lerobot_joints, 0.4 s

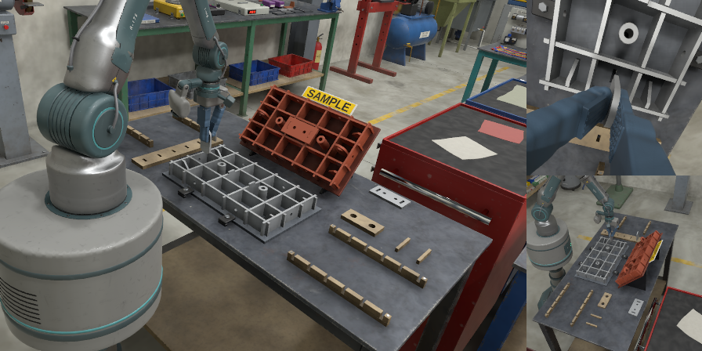R joints -3 28 119 0 33 -73, 495 20 114, 0 0 -100, -97 25 0, 5. Torso joints 255. Base. Camera -545 -656 692, 80 36 -49, 47 -88 12
{"j1.pos": -2.6, "j2.pos": 28.1, "j3.pos": 118.8, "j4.pos": -0.1, "j5.pos": 32.9, "j6.pos": -72.8, "grip.pos": 6, "t1.pos": 254.7, "forward.pos": 0.0, "left.pos": 0.0, "turn_left.pos": 0.0}

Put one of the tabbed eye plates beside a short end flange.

{"j1.pos": -2.4, "j2.pos": 33.4, "j3.pos": 120.0, "j4.pos": -0.1, "j5.pos": 26.4, "j6.pos": -73.1, "grip.pos": 0, "t1.pos": 254.8, "forward.pos": 0.0, "left.pos": 0.2, "turn_left.pos": 0.0}
